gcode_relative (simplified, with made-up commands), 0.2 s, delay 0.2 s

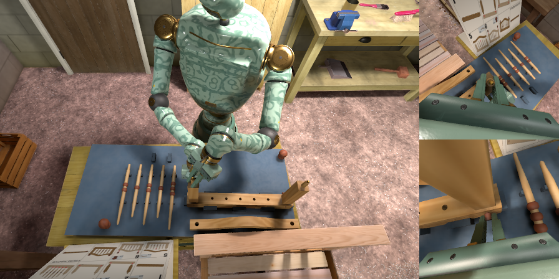R 551 76 59, 53 19 -83, 35 -94 0, 13. L 591 89 282, 51 -29 -81, -50 -87 -1, 15. Base. Camera 843 216 1064, -48 -15 -86, -35 93 4

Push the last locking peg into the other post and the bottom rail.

T1 G91 G1 X-6.3 Y-1.7 Z-0.1 A0.0 B0.0 C0.0 S0.0
T2 G91 G1 X0.4 Y0.4 Z10.9 A0.0 B0.0 C0.0 S0.0
